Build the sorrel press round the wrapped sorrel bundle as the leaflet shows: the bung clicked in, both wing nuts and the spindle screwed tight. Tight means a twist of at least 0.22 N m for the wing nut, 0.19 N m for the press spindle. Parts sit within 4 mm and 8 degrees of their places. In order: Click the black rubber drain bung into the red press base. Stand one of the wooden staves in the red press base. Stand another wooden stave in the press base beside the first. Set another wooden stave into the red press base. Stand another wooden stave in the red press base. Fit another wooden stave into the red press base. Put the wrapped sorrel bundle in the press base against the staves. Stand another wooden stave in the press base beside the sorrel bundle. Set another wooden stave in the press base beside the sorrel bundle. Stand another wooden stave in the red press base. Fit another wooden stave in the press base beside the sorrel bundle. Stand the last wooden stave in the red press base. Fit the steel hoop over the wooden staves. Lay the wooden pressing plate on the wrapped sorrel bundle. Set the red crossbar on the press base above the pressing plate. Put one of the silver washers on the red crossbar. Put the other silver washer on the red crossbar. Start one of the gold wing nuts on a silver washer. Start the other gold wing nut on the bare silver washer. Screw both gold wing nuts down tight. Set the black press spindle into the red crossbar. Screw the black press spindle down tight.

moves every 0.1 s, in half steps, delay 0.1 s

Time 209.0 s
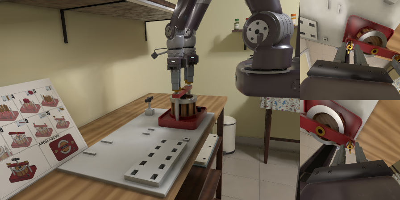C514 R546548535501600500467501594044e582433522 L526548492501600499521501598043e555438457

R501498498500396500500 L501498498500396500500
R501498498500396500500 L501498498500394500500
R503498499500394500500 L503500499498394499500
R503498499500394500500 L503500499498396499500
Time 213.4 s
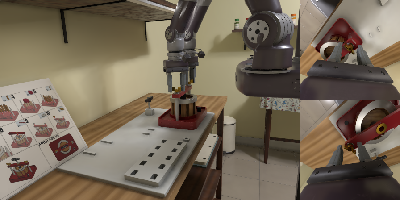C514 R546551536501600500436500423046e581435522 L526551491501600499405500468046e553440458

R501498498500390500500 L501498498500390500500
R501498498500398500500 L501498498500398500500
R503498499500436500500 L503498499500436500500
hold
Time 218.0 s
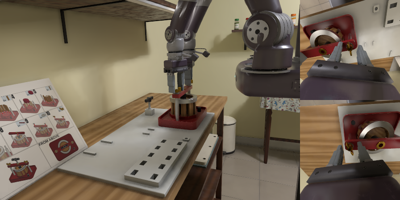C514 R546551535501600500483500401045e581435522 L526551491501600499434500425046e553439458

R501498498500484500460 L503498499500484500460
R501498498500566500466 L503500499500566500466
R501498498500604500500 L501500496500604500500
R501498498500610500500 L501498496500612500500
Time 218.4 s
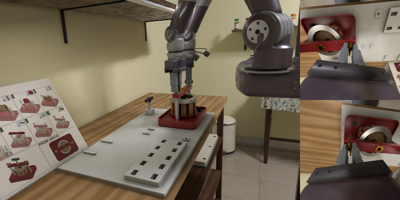C514 R546551535501600500477500403017e581435522 L526551492501600499430500429017e553439458

R501498498500610500500 L501498496500612500500
R501498498502612501500 L501498496500610500500
R501498498502610501500 L501498496500610500500
R501498498500610500500 L499498496500612500500
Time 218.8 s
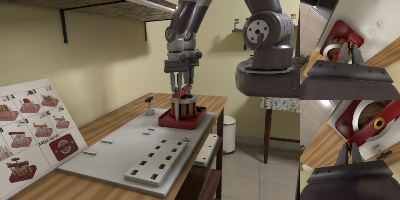C514 R546551535501600500412501452017e581435522 L527551492501600499400501505017e553440458

R501498498500610500500 L499498496500612500500
R501498498500610500500 L499498496500610500500
R501498498501610498500 L499498496500610500500
R501498498501610498500 L499498496502610501500
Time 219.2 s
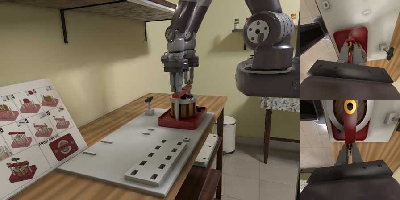C514 R546551535501600500406501533017e581435522 L527551492501600499437501577017e553440458

R501498498502610501500 L499498497502610501500
R501498498502610501500 L499498497500612500500
R501498498500610500500 L499498497500612500500
R501498498500602500500 L499498497502602501500
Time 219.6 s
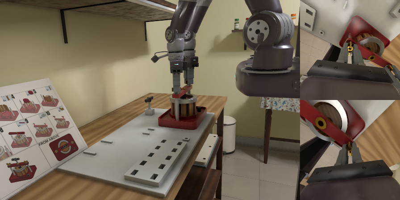C514 R546551535501600500471501596017e581435522 L527551491501600499526501597017e553440458

R501498498502564501500 L499498497502564501500
hold
R501496498500504500500 L498498499500504500500
hold
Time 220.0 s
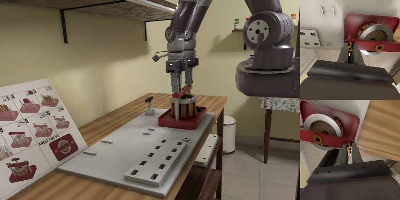C514 R546551535501600500499500600017e581435522 L527551491501600499552500586017e553440458

hold
L501498498500500500500
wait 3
R501496498500454500529 L499498497501454503529
R501496498500406500500 L498498499501406503500
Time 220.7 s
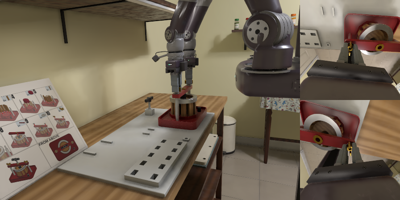C514 R546551535501600500495500600017e581435522 L527551491501600499548501588019e553440458

R503498497500390500500 L501498498500390500500
R503500497500390500500 L501498498500390500500
R503500499500390500500 L503498499500390500500
R503498499500390500500 L503498499498390499500
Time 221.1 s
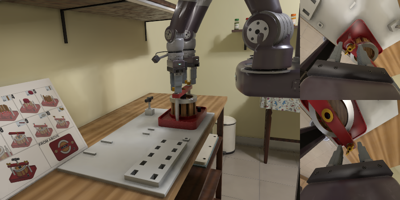C514 R546551535501600500423501564046e581435522 L526551491501600500468501595046e553439458

R503498499500390500500 L503498499498390499500
R503498499500390500500 L501500498500390500500
R503498499500390500500 L501500498500390500500
R501498498500390500500 L503498499500390500500
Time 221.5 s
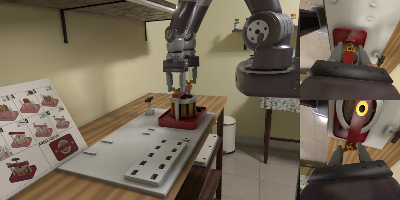C514 R546551535501600500401501486046e581435522 L526551491501600500408501540046e553440458

R501500498498390499500 L503498499500390500500
R503500499500390500500 L503498499498390499500
R503498499500390500500 L501498498498390499500
R501498498500390500500 L501498498500390500500
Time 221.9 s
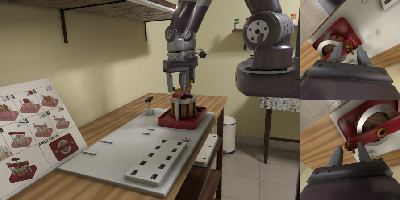C514 R546551535501600500453500412046e581435522 L526551491501600499414500449046e553440458

R501498498500390500500 L501498498500390500500
R503498499500406500460 L503498499500406500460
R503498499500484500460 L503500499500484500460
R503498499500566500460 L503500499500566500460
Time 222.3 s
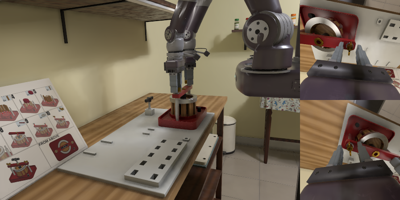C514 R546551535501600500511500401031e581435522 L526551491501600499457500410025e553439458

R501498498502604501483 L501498496500604500500
R501498498503610499500 L501498496502612501500
R501498498500610500500 L501498496500612500500
R501498498500612500500 L501498496500610500500
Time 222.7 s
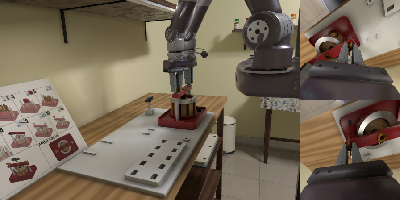C514 R546551535501600500440501420017e581435522 L527551492501600499407500464017e553439458

R501498498500610500500 L501498496500610500500
R501498498500610500500 L499498496500610500500
R501498498500610500500 L499498496500610500500
R501498498502610501500 L499498496500612500500
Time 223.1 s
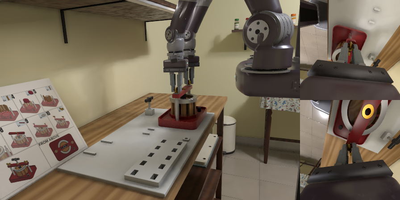C514 R546551535501600500400501492017e581435522 L527551492501600499411501545017e553440458

R503498499502610501500 L499498496500612500500
R503498499500610500500 L499498496500610500500
R503498499500610500500 L499498497502610501500
R503498499501610498500 L499498497502610501500
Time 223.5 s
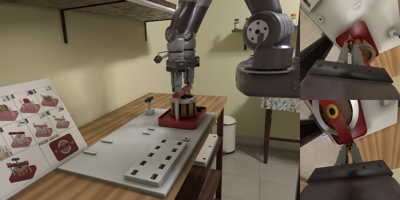C514 R546551535501600500427501569017e581435522 L527551491501600499474501597017e553440458

R503498499501610498500 L499498497502610501500
R503496499501594498529 L499498497502596501529
R503496499500518500500 L499498497502518501500
R501498498500434500500 L499498497499434502500
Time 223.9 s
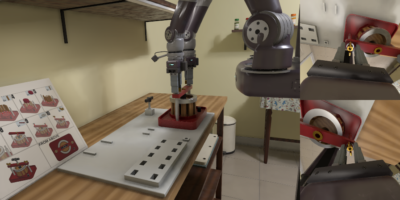C514 R546551535501600500488500599040e581436522 L526551491501600499542500591045e553440458

R501500498500396500500 L501498498499396502500
R503498499500390500500 L503498499500390500500
R503498499500390500500 L503498499500390500500
R501498498500390500500 L503498499500390500500
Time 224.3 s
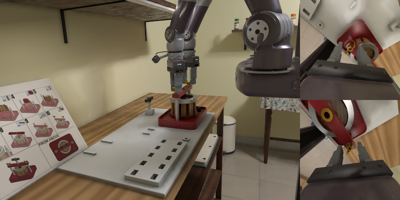C514 R546551535501600500417501556046e581435522 L526551491501600499459501591046e553439458

R501498498500390500500 L503498499500390500500
R501498498500390500500 L501498498500390500500
R503498499500390500500 L501498498498390499500
R503498499498390499500 L501498498498390499500
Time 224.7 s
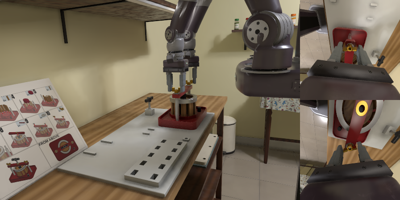C514 R546551535501600501401501486046e581435522 L526551491501600499408501540046e553439458

R503498499498390499500 L503500499500390500500
R501498498500390500500 L503500499500390500500
R501498498500390500500 L503498499500390500500
R503498499500390500500 L501498498500390500500
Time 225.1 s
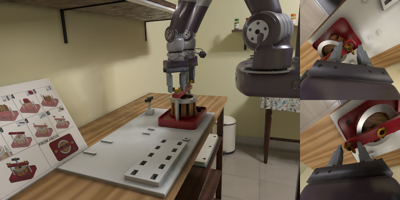C514 R546551535501600500444501417046e581435522 L526551491501600499409500458046e553439458

R503500499500390500500 L501498498500392500500
R501500498500398500500 L503498499500398500500
R501498498500438500500 L503498499500436500500
R503498499500478500500 L501498498500478500500
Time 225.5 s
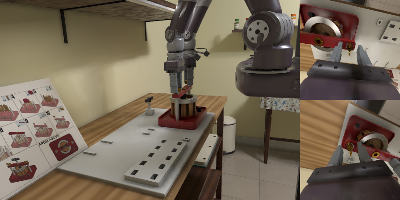C514 R546551535501600500520500402046e581435522 L526551491501600499466500406046e553439458

R503498499
hold
R501498498500508500460 L503500499500508500460
R501498498500548500460 L503500499500548500460
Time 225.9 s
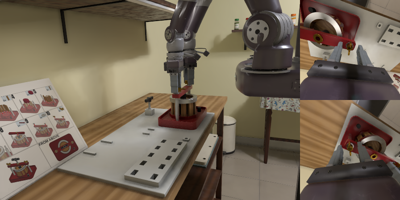C514 R546551535501600500521500402046e581435522 L526551491501600499467500406046e553439458

R501498498500590500466 L503498499500588500460
R503498499500606500500 L501498496500606500483
R503498499502610501500 L501498496500610500500
R503498499502610501500 L501498496500610500500
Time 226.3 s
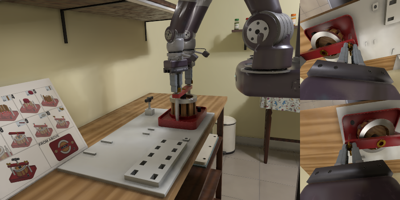C514 R546551535501600500448501415017e581435522 L527551491501600499411500454016e553440458

R503498499500610500500 L501498496500610500500
R503498499500610500500 L501498496502610501500
R501498498500610500500 L499498496502610501500
R501498498500610500500 L499498496500610500500
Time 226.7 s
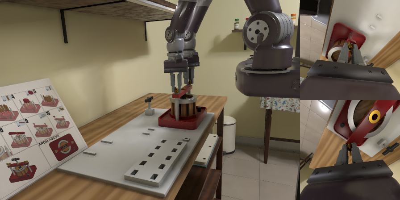C514 R546551535501600500404501471017e581435522 L527551491501600500403501525016e553439458

R501498498500610500500 L499498496500612500500
R501498498501610498500 L499498497500612500500
R501498498501610498500 L499498497500610500500
R501498498500610500500 L499496497502610501500
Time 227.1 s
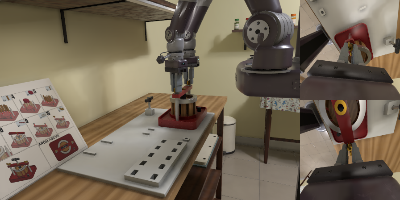C514 R546551535501600500415501552017e581436522 L527551491501600499455501589016e553440458

R501498498502610501500 L499496497502610501500
R501498498502610501500 L499496497502610501500
R501496498500594500529 L499496497502594501530
R501496498500518500500 L499496497502516501500
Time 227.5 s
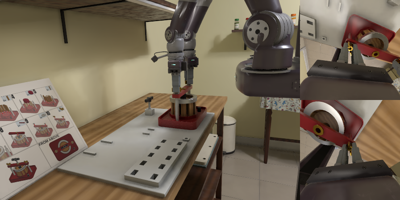C514 R546551535501600500480501598017e581436522 L527551491501600499534501594016e553440458

R501496498502434501500 L499496497502434501500
R503500497502396501500 L501498498500398500500
R503500497500390500500 L503498499500390500500
R503498499498390499500 L503498499499390502500
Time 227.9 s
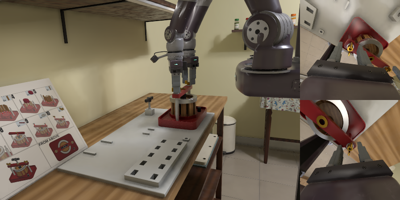C514 R546551535501600500438500579046e581435522 L526551491501600499489501599046e553439458

R502498501500390500500 L503500499498390499500
R501498498500390500500 L503500499498390499500
R501498498500390500500 L501498498500390500500
R503498499500390500500 L501498498500390500500
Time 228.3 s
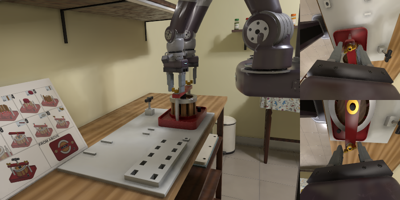C514 R546551535501600500400501507046e581435522 L526551491501600499419501558046e553440458

R503498499500390500500 L503498499500390500500
R501498498500390500500 L503498499500390500500
R501498498500390500500 L503498499500390500500
R503498499500390500500 L501498498498390499500
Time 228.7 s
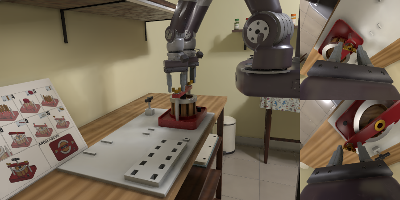C514 R546551535501600500436501423046e581435522 L526551491501600500405500468046e553439458

R503498499500390500500 L501498498498390499500
R503500499500390500500 L503500499500390500500
R501500498500406500460 L503500499500406500460
R501498498501484498460 L503498499500484500460
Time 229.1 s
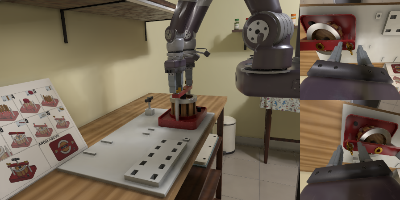C514 R546551535501600500502500400040e581435522 L526551491501600499449500414046e553439458

R503498499501566498475 L501498498502566501460
R503498499500604500500 L501498498502604501500
R503498499500610500500 L501498498500610500500
R503498499502612501500 L501498498500612500500
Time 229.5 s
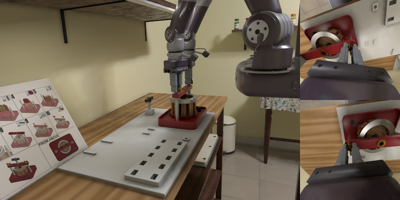C514 R546551535501600500448500414017e581436522 L527551491501600499411501454016e553440458

R503498499502610501500 L501498498502612501500
R501496498500610500500 L501498498502610501500
R501496498500610500500 L501498498502610501500
R501496498500610500500 L499498497502610501500
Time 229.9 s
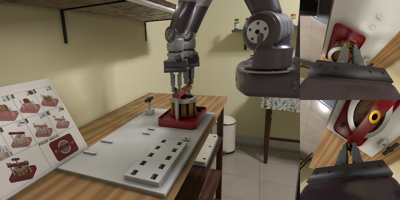C514 R546551535501600500404501471017e581436522 L527551491501600499403501526016e553440458

R501496498500610500500 L499498497502610501500
R501496498501610498500 L499498497502610501500
R501496498501610498500 L499498497502610501500
R501496498502610501500 L499498497502610501500
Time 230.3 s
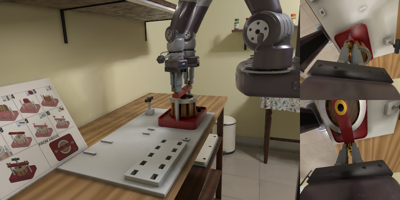C514 R546551535501600500414501552017e581436522 L527551491501600499455501589016e553440458

R501496498502610501500 L499498497502610501500
R501496498502610501500 L499498497502610501500
R501496498502604501500 L499498497501602498500
R501496498500564500500 L499498497501564498500
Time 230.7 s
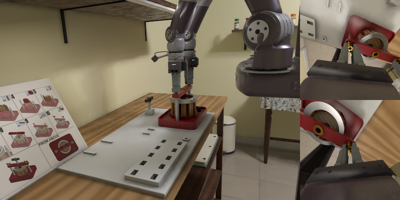C514 R546551535501600500481500598017e581436522 L527551491500600499535501594016e553440458

R501496498500522500500
L499496497502504501500
hold
hold
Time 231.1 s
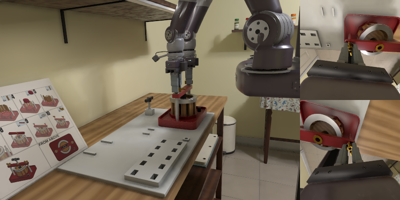C514 R546551535501600500500500600017e581436522 L527551491501600499553501585016e553440458

L501498498500500500500
hold
hold
hold
L501498498500500500500
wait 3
R501496498500492500529 L501498498500492500530
R501496498500454500500 L501498498502452501500
R503498497500412500500 L501498498500410500500
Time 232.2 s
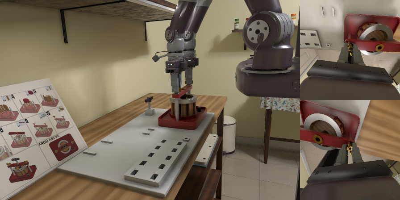C514 R546551535501600500492500600045e581436522 L526551491501600499547501588030e553440458

R503498497500392500500 L501498496500392500500
R503498499500390500500 L501498498500390500500
R503498499500390500500 L503498499498390499500
R503500499500390500500 L503498499498390499500
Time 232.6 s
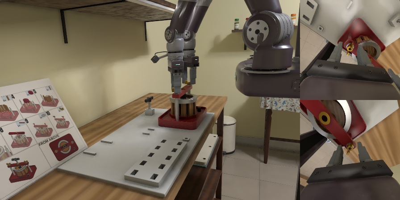C514 R546551535501600500430501572046e581435522 L526551491501600500479500598046e553439458

R501498498500390500500 L503498499499390502500
R501498498500390500500 L501498498499390502500
R503498499500390500500 L501498498500390500500
R503498499500390500500 L503498499500390500500
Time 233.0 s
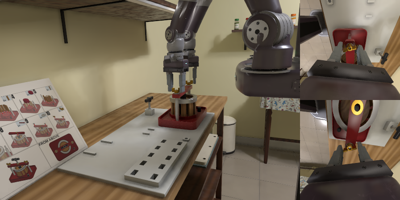C514 R546551535501600500401501486046e581435522 L526551491500600499408500540046e553439458

R503498499498390499500 L503498499500390500500
R503498499498392499500 L503498499500390500500
R501498498500392500500 L501498498500390500500
R501498498500390500500 L501498498500390500500
